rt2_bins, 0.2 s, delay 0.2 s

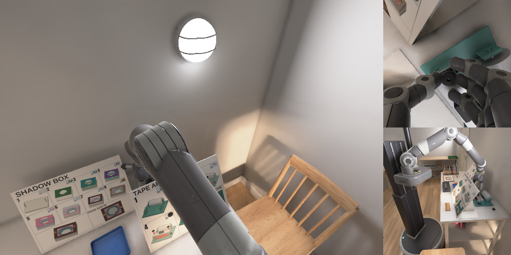R 582 375 95, 0 0 -100, 99 -12 0, 19, tips 0 -20 175, 30 12 176, 0 23 179, -30 13 176. Base. Camera 25 156 937, 77 -1 -64, -1 -100 0

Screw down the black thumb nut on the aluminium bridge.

0 128 128 128 128 128 37 247 128 128 128 128 128 128 128 128 128 128 128 128 128 128 128
